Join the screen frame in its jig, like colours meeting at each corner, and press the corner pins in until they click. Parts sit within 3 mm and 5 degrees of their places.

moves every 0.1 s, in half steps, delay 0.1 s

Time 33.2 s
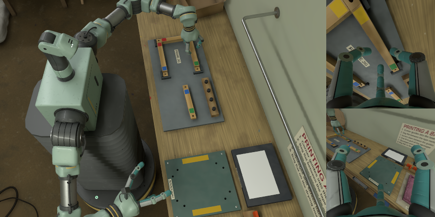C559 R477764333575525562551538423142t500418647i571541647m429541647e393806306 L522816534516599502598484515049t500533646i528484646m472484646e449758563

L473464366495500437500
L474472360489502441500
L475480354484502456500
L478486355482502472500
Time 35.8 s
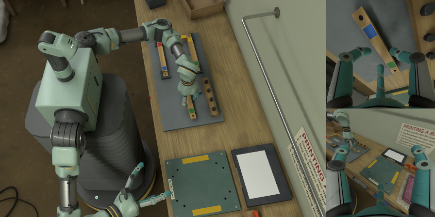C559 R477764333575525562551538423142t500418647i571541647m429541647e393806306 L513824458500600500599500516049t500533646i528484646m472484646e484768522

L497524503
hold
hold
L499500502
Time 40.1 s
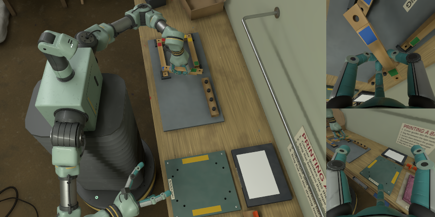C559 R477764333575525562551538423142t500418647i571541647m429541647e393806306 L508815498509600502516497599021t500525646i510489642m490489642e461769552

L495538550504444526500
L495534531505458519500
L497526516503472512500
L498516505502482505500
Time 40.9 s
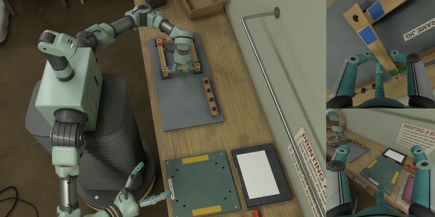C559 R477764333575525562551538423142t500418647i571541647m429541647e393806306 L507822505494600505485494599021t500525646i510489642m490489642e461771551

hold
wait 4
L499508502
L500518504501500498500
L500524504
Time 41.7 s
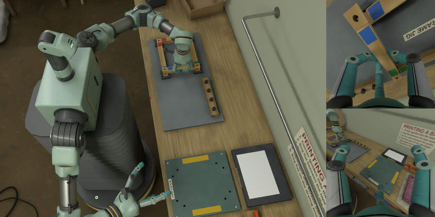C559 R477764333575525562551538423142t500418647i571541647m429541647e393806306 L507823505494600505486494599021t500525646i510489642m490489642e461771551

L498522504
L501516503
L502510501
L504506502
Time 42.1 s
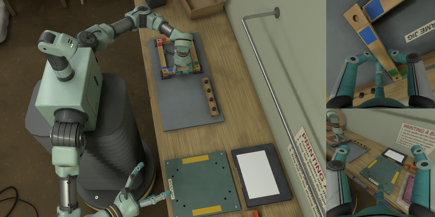C559 R477764333575525562551538423142t500418647i571541647m429541647e393806306 L508827505495600505485494599021t500525646i510489642m490489642e460773551

hold
L500504500499500497500
L499508502501500494500
L497510501500500491500
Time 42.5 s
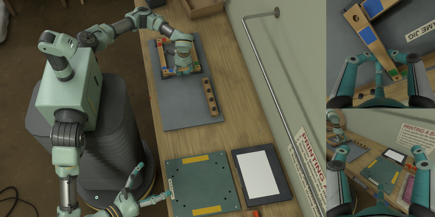C559 R477764333575525562551538423142t500418647i571541647m429541647e393806306 L508827505495600505485494599021t500525646i510488642m490489642e460774551

L495510502501500492500
L495508502501500494500
L496506500500500496500
L497504501
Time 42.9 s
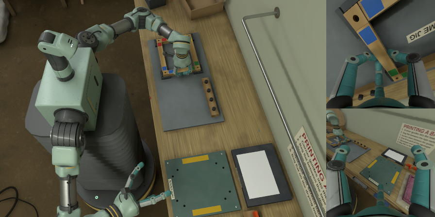C559 R477764333575525562551538423142t500418647i571541647m429541647e393806306 L508829505500600506485495599021t500525646i510489642m490489642e459775552

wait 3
Lt500488495i497506498m503505498
Lt500496498i505501501m495501501
Lt500505500i514495504m486495504
Lt500508501i517494505m483494505
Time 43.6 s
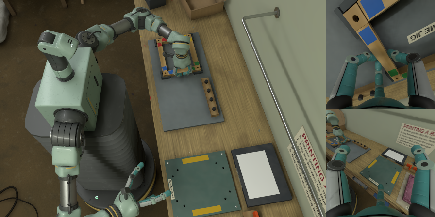C559 R477764333575525562551538423142t500418647i571541647m429541647e393806306 L508830505500600505485495599024t500526646i511488642m489488642e458776552

Lt500508501i517494504m483494504
Lt500505501i510498502m490498502
Lt500501500i504500500m496500500
hold
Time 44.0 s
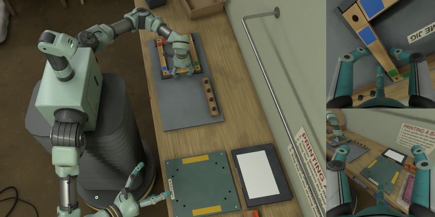C559 R477764333575525562551538423142t500418647i571541647m429541647e393806306 L508830505500600505485495599051t500533647i528482647m472482647e458776552

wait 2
L497488501
L498474499
L498452499i499500500
L502436496501500498500
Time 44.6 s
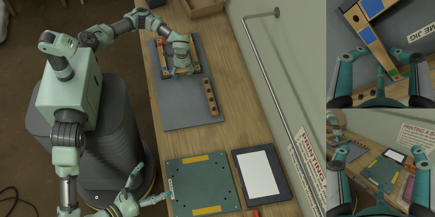C559 R477764333575525562551538423142t500418647i571541647m429541647e393806306 L508829505500600505485495599051t500533647i529483647m471483647e458775552

L514422489498500490500
L533418475495500481500
L562428457492500474500e537472475
L589444441491500476500e553472458
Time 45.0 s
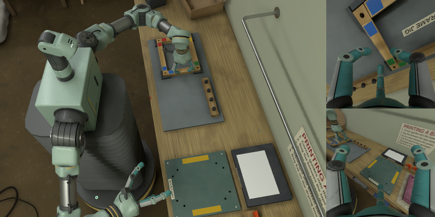C559 R477764333575525562551538423142t500418647i571541647m429541647e393806306 L511817503506600504485497599051t500533647i528483647m471483647e462769552

L609466430492500488500e574474432
L616486424494500504500
L608506432497500516500
L591520442499500522500
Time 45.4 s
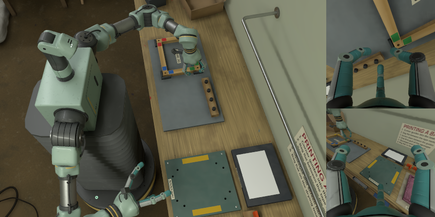C559 R477764333575525562551538423142t500418647i571541647m429541647e393806306 L528812493511599500485502599051t500533647i528483647m471483647e474765539

L563530460501500518500
L537530475501500513500
L516524489
hold
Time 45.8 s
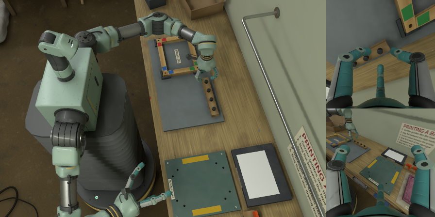C559 R477764333575525562551538423142t500418647i571541647m429541647e393806306 L538817486501600500485500599051t500533647i528483647m471483647e482765528

L500504500
hold
hold
L499498502
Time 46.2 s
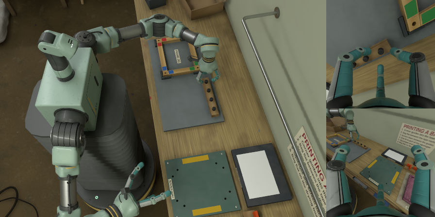C559 R477764333575525562551538423142t500418647i571541647m429541647e393806306 L539818486500600500485500599051t500533647i528483647m471483647e482765527

Lt500496500i497503500m504502500
L499504502t500488500i490506500m510506500
L497512501t500496499i495503499m505503499
L497520501t500498500i498501500m502501500e502504496
L497524503t500499500i499501500m501501500e501504498
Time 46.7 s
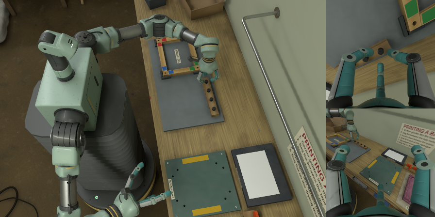C559 R477764333575525562551538423142t500418647i571541647m429541647e393806306 L539819486500600500485500599036t500526646i522487646m478487646e482766527

L498524504t500492498i492505497m508505497
L498522504t500498500i498501500m502502500
L497518501t500498499i497502499m503502499
L497512501t500494498i492504497m508504497
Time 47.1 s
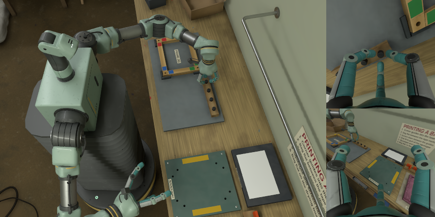C559 R477764333575525562551538423142t500418647i571541647m429541647e393806306 L539823486500600500485500599028t500522646i518489645m481489645e481767527

Lt500499500i499500500m501500500
Lt500496499i494503498m506503498
Lt500503502i502499502m498499502
Lt500496499i495503498m505503498
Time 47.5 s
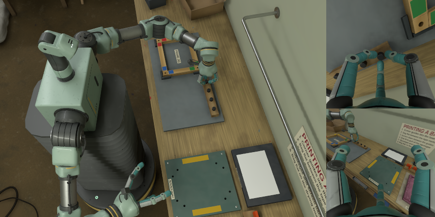C559 R477764333575525562551538423142t500418647i571541647m429541647e393806306 L539824486500600500485500599019t500520645i514491645m486491645e481768527

Lt500502502i505498503m496498503
Lt500502501m496498502
Li505497502
Lt500497501i497501501m502502501
Lm504502500
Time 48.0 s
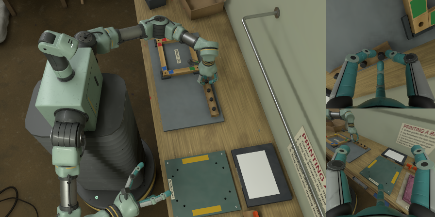C559 R477764333575525562551538423142t500418647i571541647m429541647e393806306 L539824486500600500485500599025t500521647i517490647m483490647e481768527

Lt500495500i496503500m505503500
Lt500494500i495503500m505503500
Lt500494500i495503500m505503500
Lt500499499i498501499m502501499
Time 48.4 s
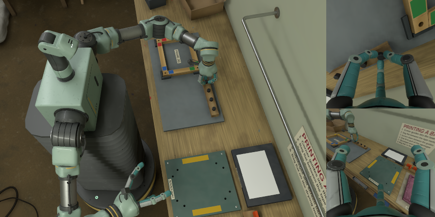C559 R477764333575525562551538423142t500418647i571541647m429541647e393806306 L539824486500600500485500599014t500515648i513492648m487492648e481768527

Lt500490494i487508491m513508491
Lt500481488i476514482m524514482
Lt500475484i470517475m530517475
L497486501t500475484i470517476m530517476
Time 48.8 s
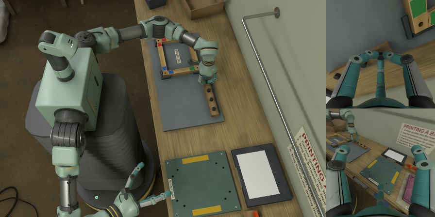C559 R477764333575525562551538423142t500418647i571541647m429541647e393806306 L539824486500600500485500599011t500514646i512493646m488494646e481768527

L497472501
L497448501t500476485
L498430505
L489424526499500497500
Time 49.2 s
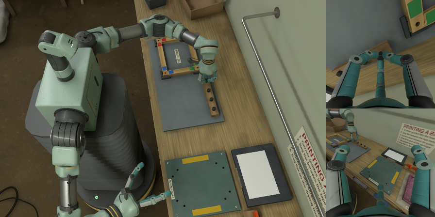C559 R477764333575525562551538423142t500418647i571541647m429541647e393806306 L539819486500600500485500599011t500513646i511493646m489493646e482764528

L479430554498500495500
L464450587499500493500
L457470612
L457496614500500500500
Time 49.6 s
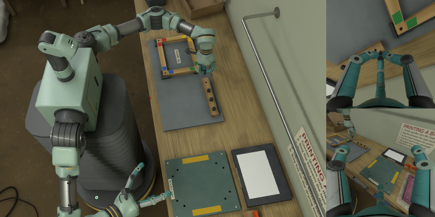C559 R477764333575525562551538423142t500418647i571541647m429541647e393806306 L535810496503600500485501599011t500513646i511493646m489493646e476759538

L462516601500500504500
L471528570501500507500
L483530545
L490522522
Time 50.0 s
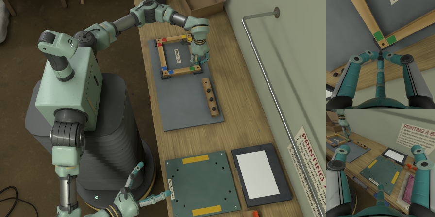C559 R477764333575525562551538423142t500418647i571541647m429541647e393806306 L530813509501600500485500599011t500513646i511493646m489493646e470760546

L495512511501500503500
hold
hold
hold
